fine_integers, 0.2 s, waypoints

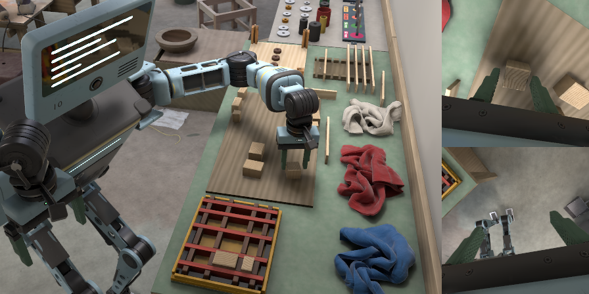R 414 -277 272, 0 0 -100, 0 -100 0, 110. L 550 399 50, 1 -1 -100, -78 -63 0, 51. Base. Camera 999 -546 930, -47 62 -62, 80 60 -1
41386,-27744,27243,-31409,-4,5,11000,55031,39919,5031,28320,-13513,155,5130,0,0,0

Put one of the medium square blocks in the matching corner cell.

41375,-27764,27247,-31409,1,3,11000,55030,39919,4531,28324,-13516,166,1130,-3,10,0
